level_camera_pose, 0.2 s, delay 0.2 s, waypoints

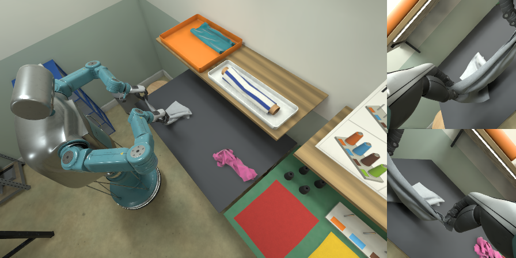R -301 888 579, 3 100 3, 75 -4 66, 0, tips 13 50 120, 22 51 124, 3 54 125. L -440 889 767, 4 100 2, -85 5 -53, 0, tips 14 -43 124, 22 -54 126, 4 -48 126. Base. Camera 1073, -11 86 50, 99 13 0
R425722395503600503575496566000t500500500i500500500m500500500 L390722442504600502415505447000t500500500i500500500m500500500 B500500500

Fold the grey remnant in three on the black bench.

R418732390500600500575500567000t507523486i498482490m501489494 L383732436500600500415500448001t506464480i497526487m501513492 B499500500
